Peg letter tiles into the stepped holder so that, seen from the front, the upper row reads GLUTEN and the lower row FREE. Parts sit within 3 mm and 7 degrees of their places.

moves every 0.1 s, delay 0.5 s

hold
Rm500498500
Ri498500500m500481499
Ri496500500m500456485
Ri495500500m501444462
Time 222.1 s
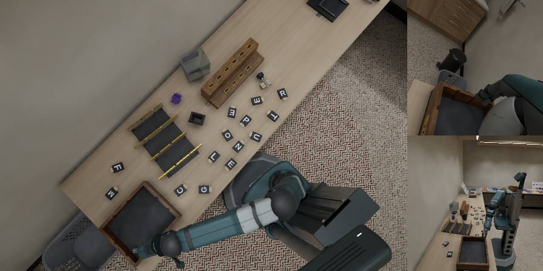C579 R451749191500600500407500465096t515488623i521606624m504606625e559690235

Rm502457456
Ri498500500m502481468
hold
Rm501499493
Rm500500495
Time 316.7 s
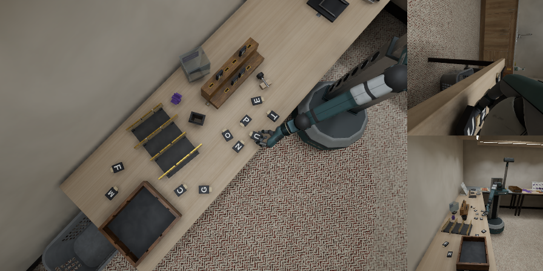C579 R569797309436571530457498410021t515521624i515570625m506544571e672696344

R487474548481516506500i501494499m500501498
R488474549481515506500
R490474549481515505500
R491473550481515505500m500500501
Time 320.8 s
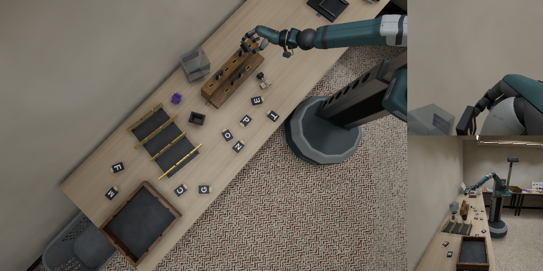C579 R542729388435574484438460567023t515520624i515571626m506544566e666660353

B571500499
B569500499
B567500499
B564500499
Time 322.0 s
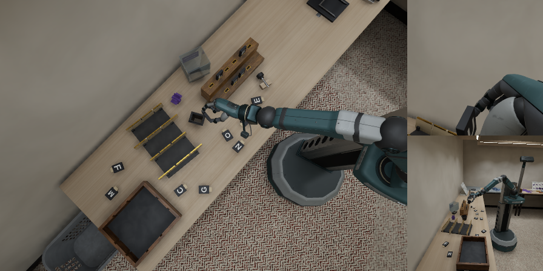C579 R501729312435574485439460568023t515520624i515571626m506544566e626660277

B512500500
hold
B504500497
B509500491
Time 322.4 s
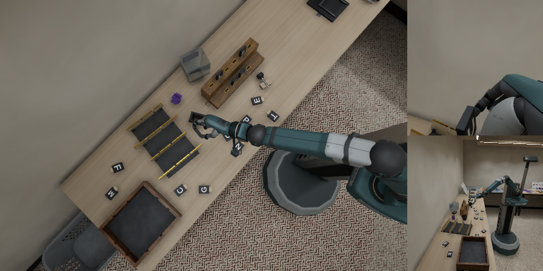C579 R493729299435574485439460568023t515520624i515571626m506544566e619660264

B517499483
B524499476
R500500501 B531499471
B537499465
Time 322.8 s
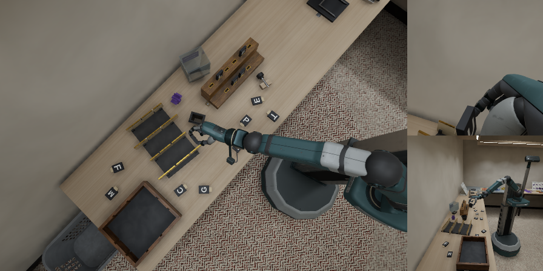C579 R491729295435574485439460568023t515520624i515571626m506544566e617660261

B543498458
B549498453
R500500500 B554497449
R500500500 B558497444
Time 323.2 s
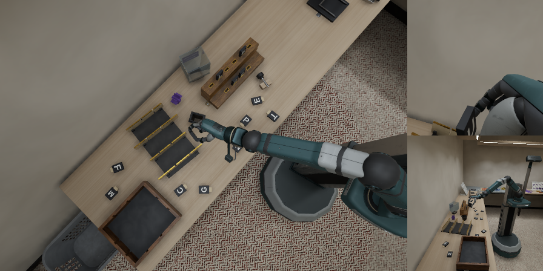C579 R490729299434574489443460572023t515520624i515571626m506544566e613660257

B562496441
B565496438
B568496435
B570495433
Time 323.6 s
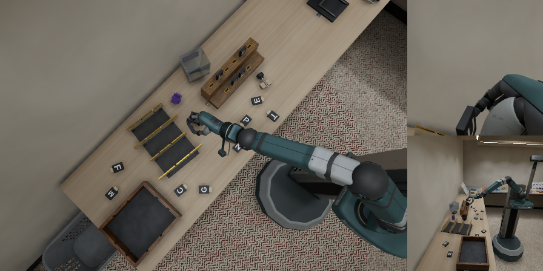C579 R487729308433574498453460579023t515520624i515571626m506544566e603660250

B571495432
B571495432
B572495433
B571495433
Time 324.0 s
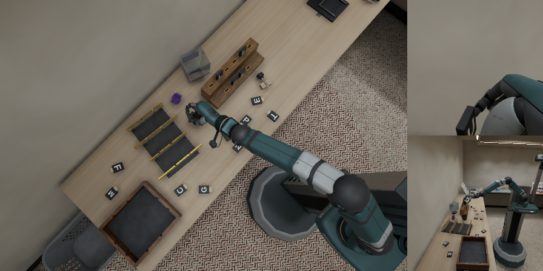C579 R486729321434574511469460586023t515520624i515571626m506544566e588660242

Rt502506500 B570495434
B567495436
B564496439
B561496443
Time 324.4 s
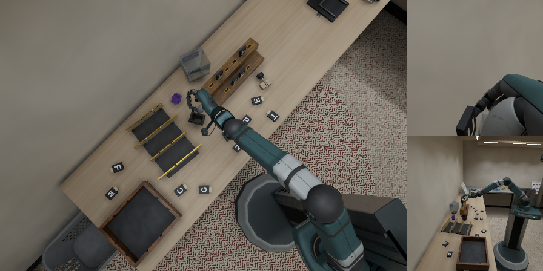C579 R487729336438574524488460591023t515520624i515571626m506544566e570660238

B557496446
Rt500506499i501495499 B552497451
Rm500500501 B547497457
Rt499505499i500496499 B541498462
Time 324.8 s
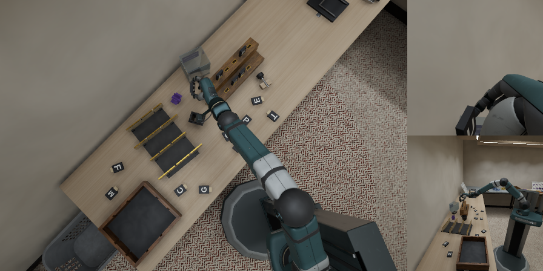C579 R490729350444574537506460591023t516520625i515571626m506544566e552660236

R500500500 B535498469
Rt500505499i500495499 B529498476
Ri501494499 B522499482
R499500499t501506499 B515499490
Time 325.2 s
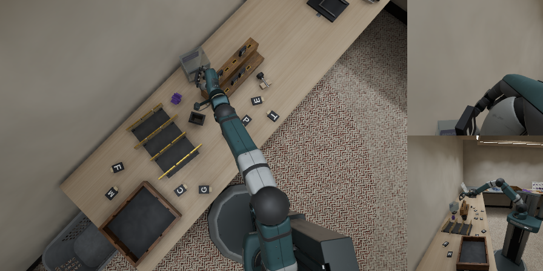C579 R495729360451574545521460589023t516520625i515571626m506544566e538660238

Rm500500499 B508499495
R501499500i501493499
hold
Rm500500499
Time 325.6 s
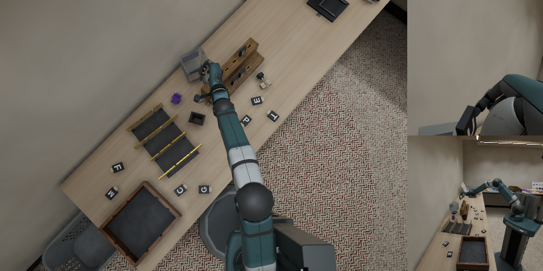C579 R500729367456574550530460586023t515520624i515571625m506544567e531660240

hold
hold
hold
hold
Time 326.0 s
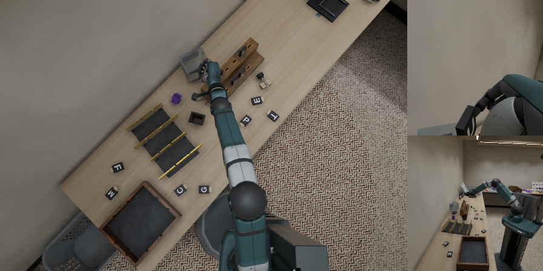C579 R498729367456574550531460586023t516520624i515571625m506544566e529660240

hold
hold
R504503502499501501500
R509506506498503503500
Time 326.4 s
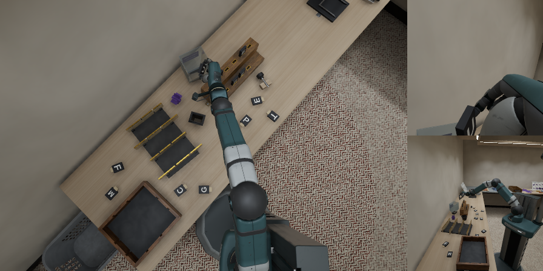C579 R499729367456574550531460586023t516520624i515571625m506544565e529660240

R518511511496505506500
R527515517494508508500
R535520521492510510500
R541523524491512511500
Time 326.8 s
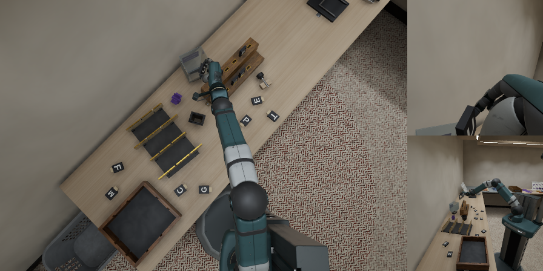C579 R499729367456574550532460586023t516520624i515571625m506544565e529660241

R544526523491513512500t500507499
R545527522491513511500t500508499i501492499
R539529519493511509500t500510498i501491498m500500499
R530531515494509507500t500511498i501490498m500500498
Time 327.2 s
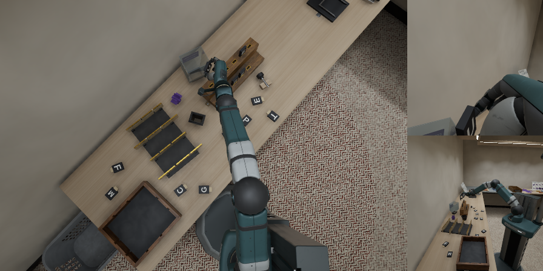C579 R508735373454574549543470585023t516520624i515571625m506544565e533667246

R518531511496506505500i501489498
R508529509498503503500t500507499i500493499
R500523508t500505499i500495499m500500501
R495516507m500500502
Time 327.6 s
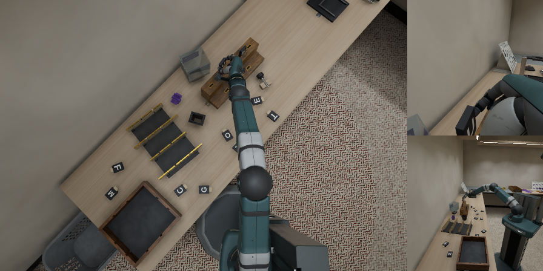C579 R526747383450573548562491578023t515520624i515571626m506544565e539680254

R495510505501499500500t501504499i501495499
R497505503m500500502
R498502501t501506499
Ri501494499
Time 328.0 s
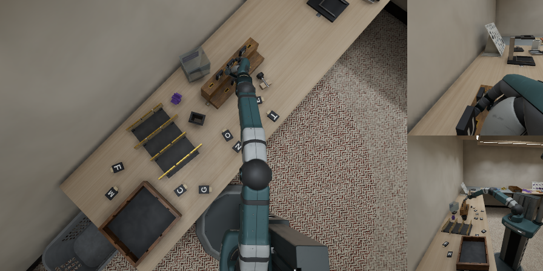C579 R532760388449572547568500573022t515520624i515571626m506544563e540693259

Rt500507499
Rm500500499
hold
R500500500
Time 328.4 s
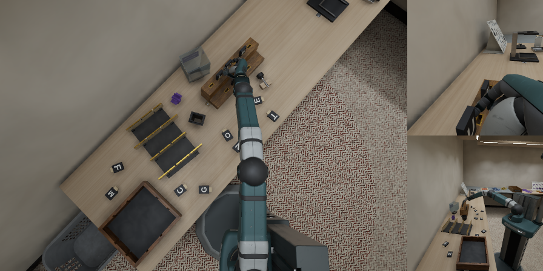C579 R530764390449572547567499574023t515520624i515571626m506544566e540697260

R500501500
R500503500
R501504500
R501505500
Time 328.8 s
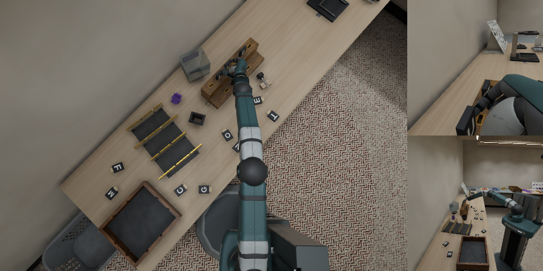C579 R529764390449571547567499574023t515520624i515571626m506544565e539697260

R500506500
R500508500
R500509500
R500507500
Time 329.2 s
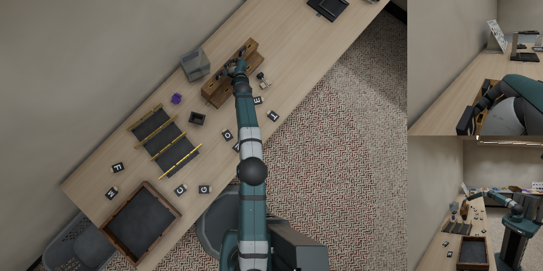C579 R529765390449571547567499574023t515520624i515571626m506544565e540698260

R500504500
R500502500
hold
hold
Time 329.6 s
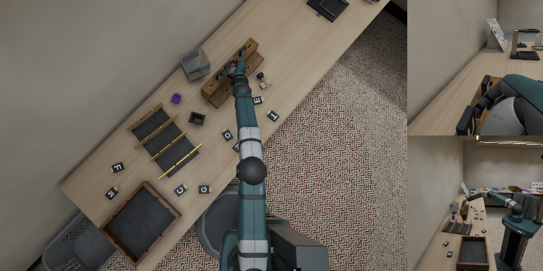C579 R529768390449572547567499574023t515520624i515571626m506544565e540700261

Rt500503500i500497500
R499500499t500499500i500499500
Rt500498500i500502500
Rt500496500i500504500
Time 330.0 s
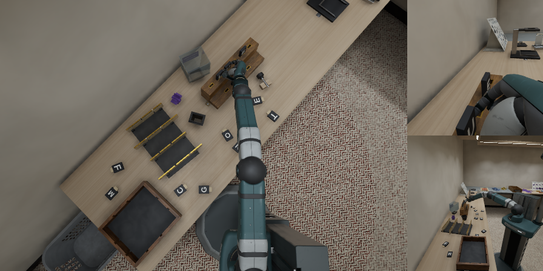C579 R529770391449571547567499574023t515520624i515571626m506544565e539701261

R501499500t500495500i500505500
R502497499t500496500
R505493496
R508489492500501499500
R511487485502500497500
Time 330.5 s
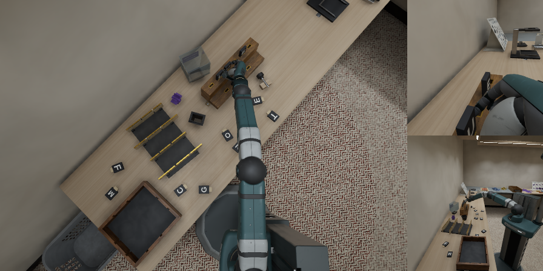C579 R529770390449571547567499574026t515518624i515573626m506544565e539700261

R514487477504498494500t500495500i500506500m500499503
R516491469507496489500i500508499m500499505
R516497462509494484500m500500506
R515502456510492480500m500500506
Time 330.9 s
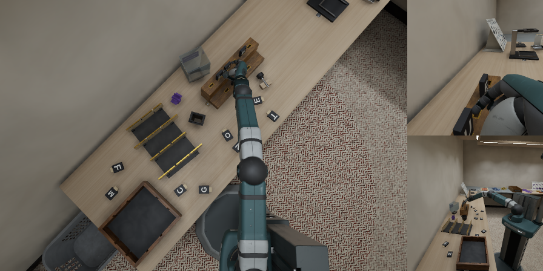C579 R531767389449572548568499574031t515514624i515577626m506544565e540696260

R514504453510492477500i500501500
R513506452508492476500
R512506452506493476500m500500501
R511506452505493476500
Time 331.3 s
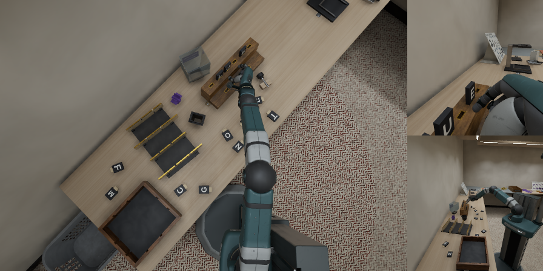C579 R539763376458574553562481576038t515510624i515583625m506543570e543680254

R510506452503494475500
R509507452501494475500
R508507453499494476500
R507506453496494476500
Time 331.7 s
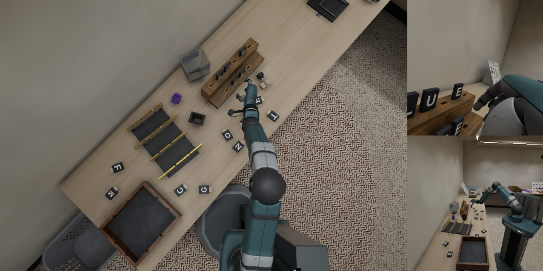C579 R546765355478578559541452578040t515509624i515585625m506543574e545669248

R507506453494494476500
R506507453492493476500
R505507454491493477500
R504506458490493480500
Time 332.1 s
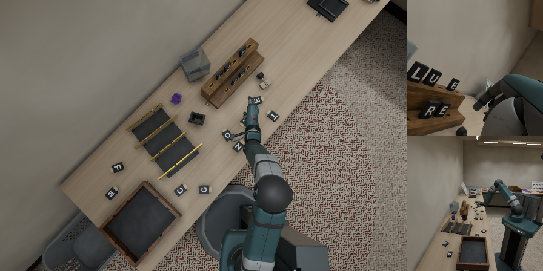C579 R551768334502579561513440579040t515509624i515585625m506543574e547663243

R503505464490494483500
R503504475492495488500
R502503485494497492500
R501501493
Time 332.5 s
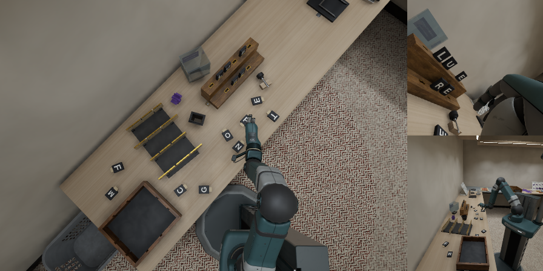C579 R555770313525580554485448584040t515509624i515585625m506543574e547656238

hold
hold
R500500500500500500500
B499500501
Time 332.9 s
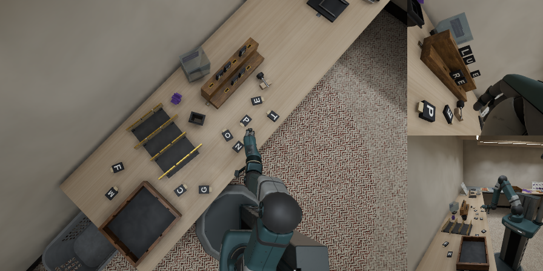C579 R557772301537580548469462587040t515509624i515584625m506543574e547652233

B496500510
B491500526
R500500500 B486500541
R500500500 B482499549
B480499554
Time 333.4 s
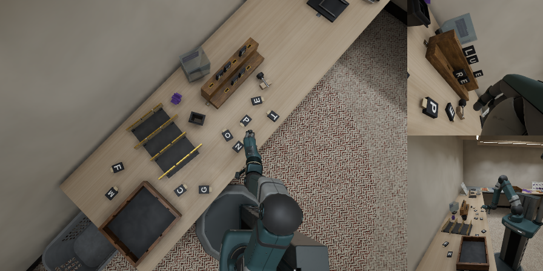C579 R557772301538580547469463588040t515509624i515584625m506543574e547652233

B480499553
B482500547
B487500537
B492500523
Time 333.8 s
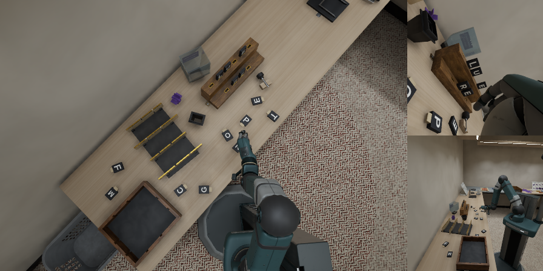C579 R546772300531580552457463583040t515509624i515584625m506543574e545652232

hold
R500500500
hold
hold
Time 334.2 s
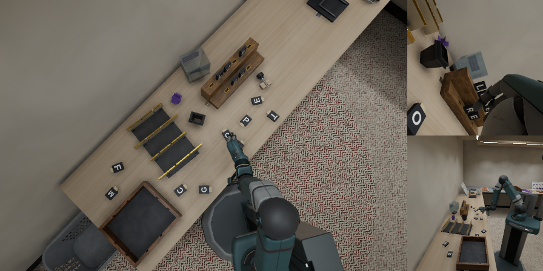C579 R536772298523580556445463575040t515509624i515584625m506543574e545652230

hold
hold
hold
hold
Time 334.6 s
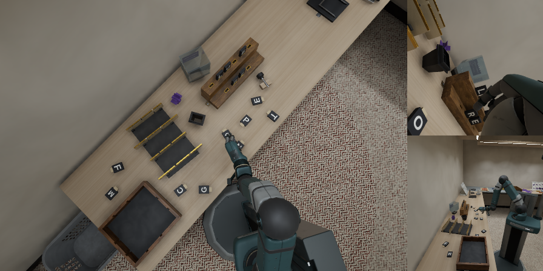C579 R535772298523580556445463575040t515509624i515584625m506543574e545652230

hold
R501505498499499497500
R503511496498497494500
R505520495495495489500
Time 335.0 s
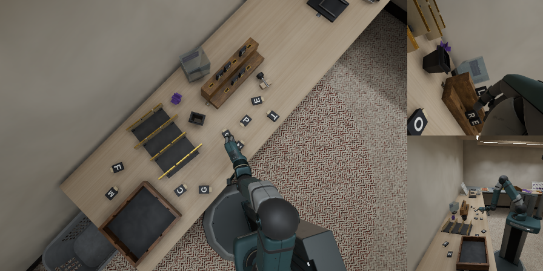C579 R534772298522580556444463574040t515509624i515584625m506543574e545652230

R508528494493493484500
R509532492492491482500
R509531492491491483500
R507522494492493488500
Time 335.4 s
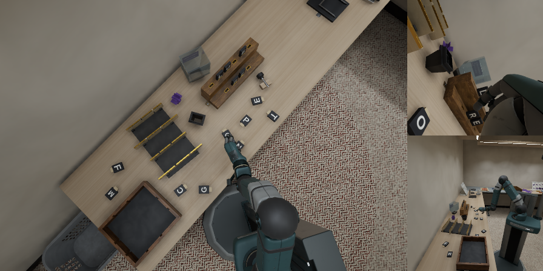C579 R535774297525580555441467574040t515509624i515584625m506543574e545653231

R504513497495496493500
R502507498498498496500
R500502499499499499500
hold
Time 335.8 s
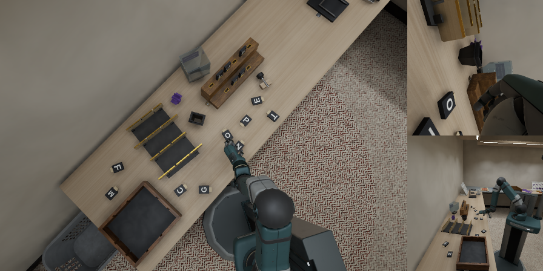C579 R539787294538578550427492568040t515509624i515584625m506543574e545659237

R500499500
R500501500t500504500i500496500
R501505501t500506500i500494500
R502510502500501500500t500503500i500497500
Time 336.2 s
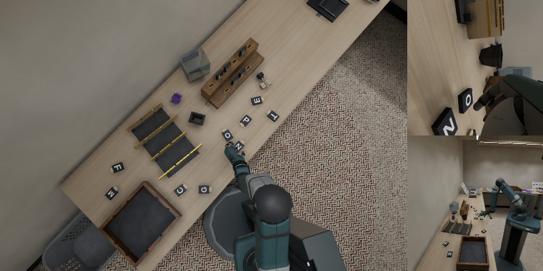C579 R540791293542577548424500565040t515509624i515584625m506543574e545660239

R504515504t501507500i501493500m500500499
R504519505500501500500t500500501i500501500m500500501
R503518503t500499500i500501500
R501514501t500503500i500496500m500500501
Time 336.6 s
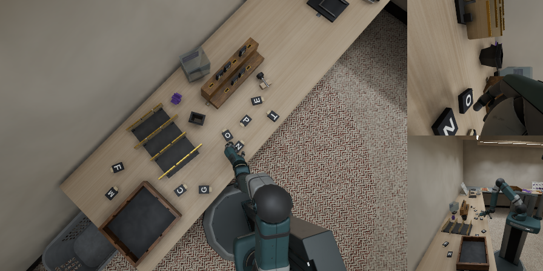C579 R541792293542577548424500565035t515512624i515581625m506543574e545661239

R500509500i500494500
R500505500t500505500i500495500
R500502500t500504500i500496500
Rt501504500i500496500
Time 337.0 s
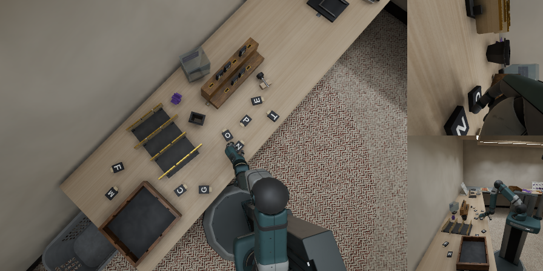C579 R542799294542577547425500566032t515515625i515579625m506543574e545668244

Rt501504500
Rt501504500i500496500
Rt501506499i501494499m500500499
R500496500t502515497i502485497m500500497
